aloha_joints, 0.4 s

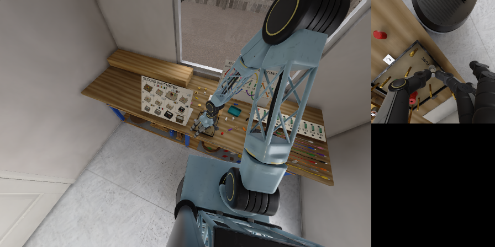R joints -2 39 18 135 -31 11 -80, 463 161 813, -6 9 -99, -60 80 10, 6, tips 0 -16 175, 30 94 176, 0 14 178, -30 97 176. Torso joints 530. Base. Camera 5 216 1664, 48 10 -87, 20 -98 0
[-0.032, 0.680, 0.312, 2.358, -0.544, 0.184, -1.393, 0.04, 0.000, -0.016, 0.175, 0.030, 0.094, 0.176, 0.000, 0.014, 0.178, -0.030, 0.097, 0.176, 0.530, 0.000, 0.000, 0.000]

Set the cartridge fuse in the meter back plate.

[-0.029, 0.677, 0.317, 2.358, -0.542, 0.189, -1.394, 0.03, 0.000, -0.017, 0.176, 0.030, 0.094, 0.176, 0.000, 0.015, 0.178, -0.030, 0.096, 0.176, 0.530, 0.000, 0.000, 0.000]
